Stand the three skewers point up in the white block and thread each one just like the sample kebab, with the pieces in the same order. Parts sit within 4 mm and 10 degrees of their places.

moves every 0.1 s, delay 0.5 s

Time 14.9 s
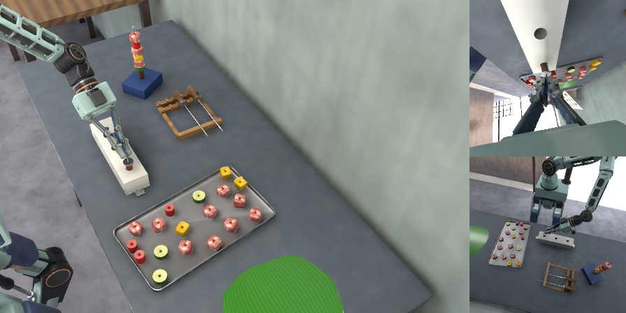C547 R425729471549565442576500565003e334623484

hold
R499500501
R492496511
R485491522
R489491528503501503500
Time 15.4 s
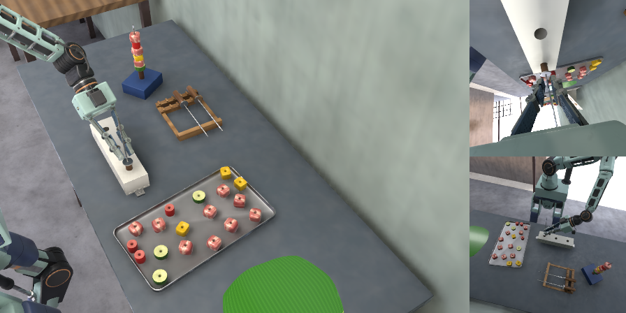C547 R425729471549565442576500565023e334623484

R500495527508502507497
R511499524512502510497
R516502523514502511500
R518503523515503512500
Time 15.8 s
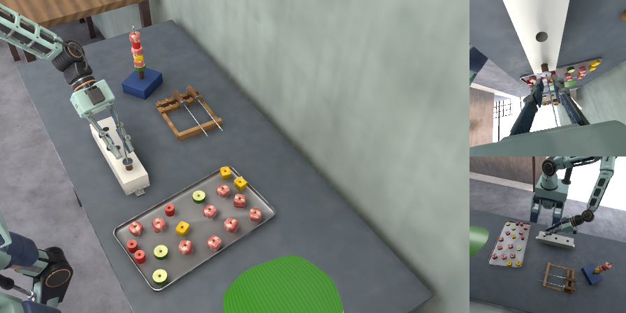C547 R423727474549565442576500565024e334622483

R519504522515502512500
R519503522515502511500
R518503522515502511500
R519504523515502511500
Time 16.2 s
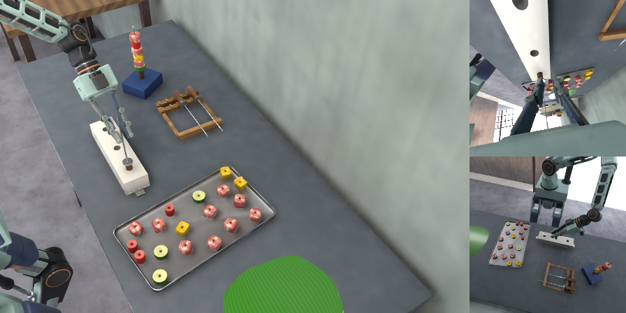C547 R424725485540577451578500563021e340617481

R520504523515502511500
R518504522515502511500
R518504522516503511500
R518505522516503510500
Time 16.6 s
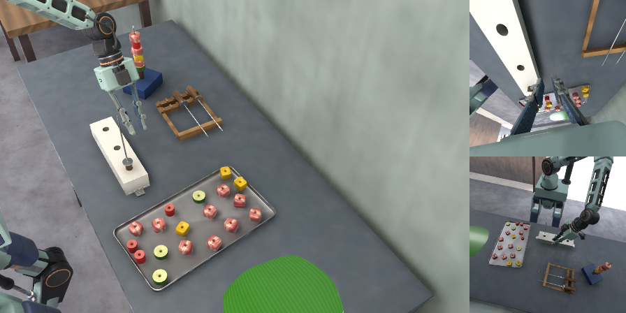C547 R432727496524592468580500560021e358610478

R519505522516502510500
R518505522516502510500
R518505522517503510500
R518506522517503510500
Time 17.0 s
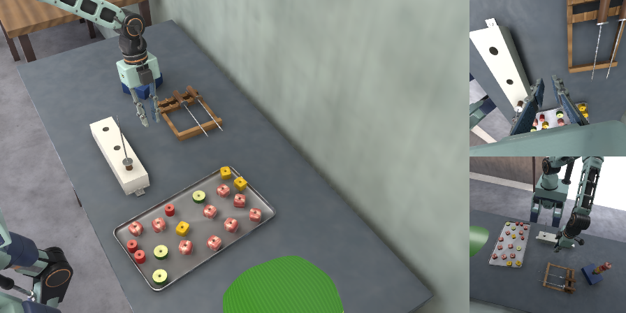C547 R440728506507599488582501558021e375609473

R517506522516502510500
R517506523516502509500
R517507523516502509500
R517507522516502510500
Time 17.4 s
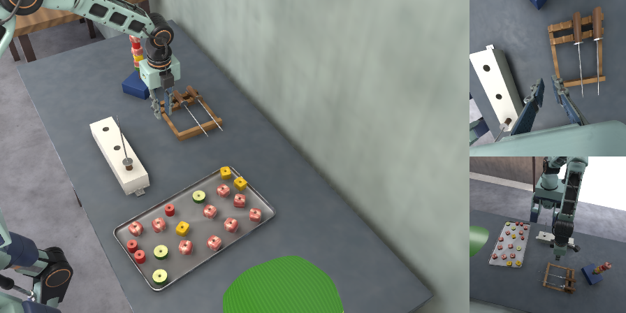C547 R448729516492599511584501555021e392612467

R517507521516503509500
R514506518514503507500
R509504513510502505500
R504502507506501503500
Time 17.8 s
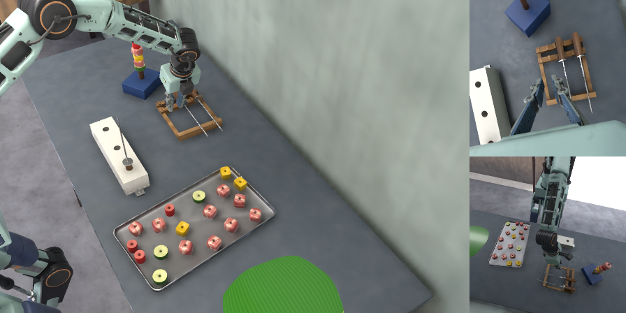C547 R456731526479592534585500552021e408620461

hold
hold
R499501501
hold
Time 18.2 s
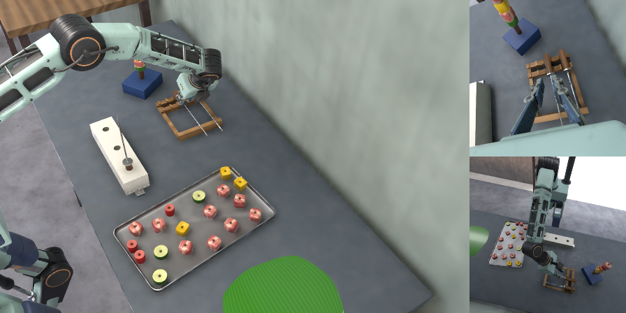C547 R463733534470579553587500549021e421634455

hold
hold
R499510501
R499519503
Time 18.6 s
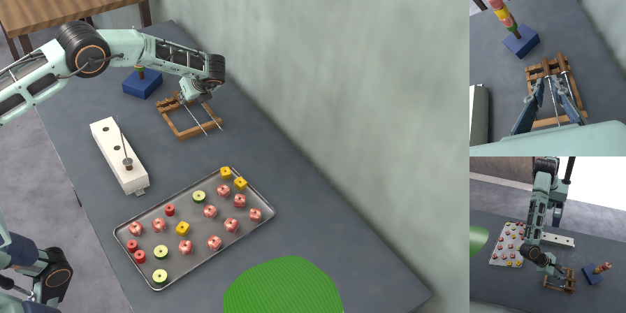C547 R464733536469577556587500549021e423637454

R499522503501499500500
R500519501
R500515499
R500511500
R500506500
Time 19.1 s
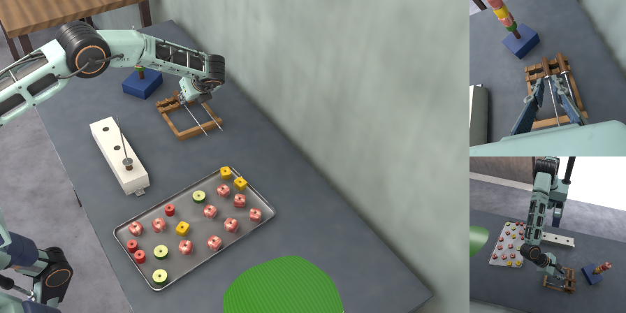C547 R464735536469577556587500549021e423638454

hold
hold
R500500500500500500479
R500500500
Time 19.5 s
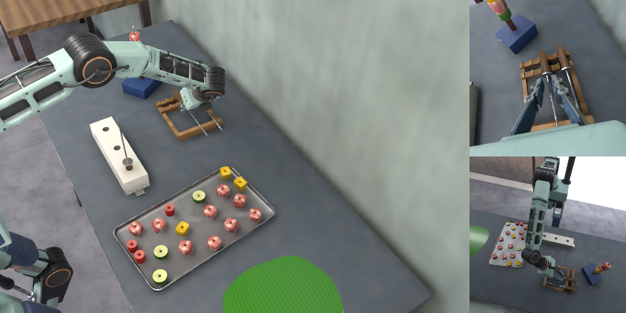C547 R463743537468576556587500550021e425645455

hold
hold
hold
hold
R500497500
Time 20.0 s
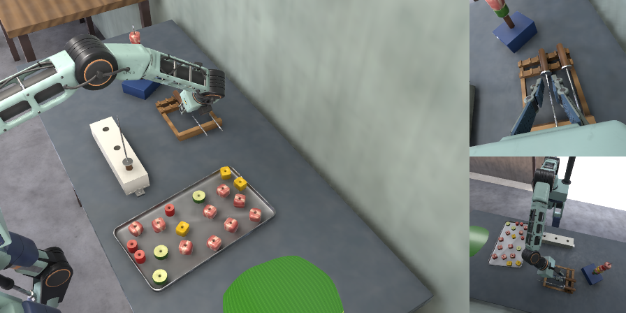C547 R463745537468576556587500550021e425646455

R500483500
R499468499499500500500
R494464494495499497500
R488471489490497494500
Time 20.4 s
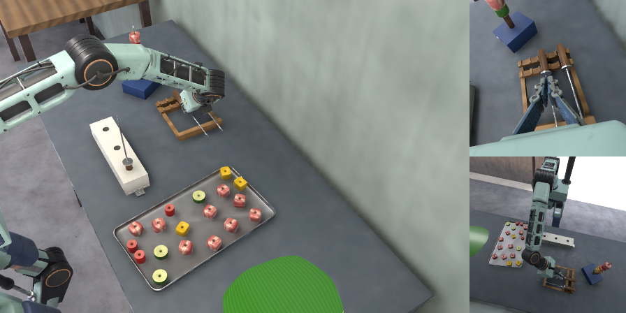C547 R463745537468576556587500550003e425646455

R484479485486496493500
R481486482484495492500
R480488481484495490500
R480488481484495490500
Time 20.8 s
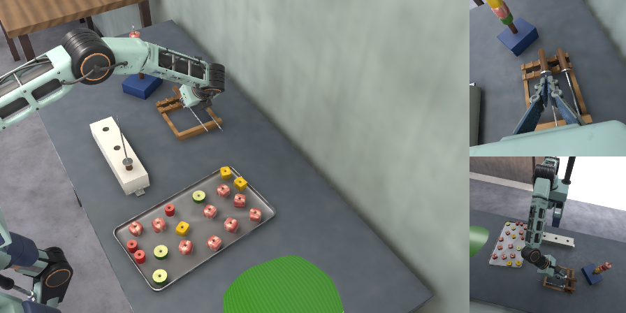C547 R463738536468577556587500549003e424640454

R480488480483495490500
R480489480483495489500
R480490481484495489500
R479489481484495489500
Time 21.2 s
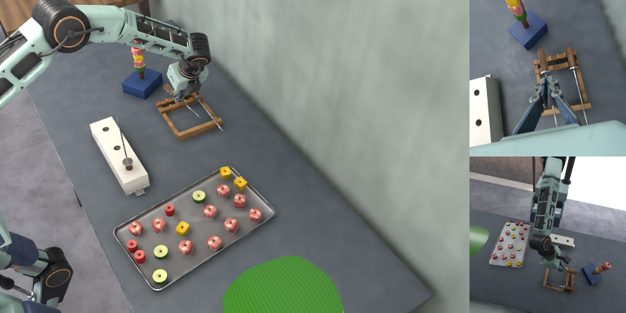C547 R456728530475588540584500554003e413623458

R479489481485495489500
R479489481485495488500
R479490481485495488500
R479490482485495488500
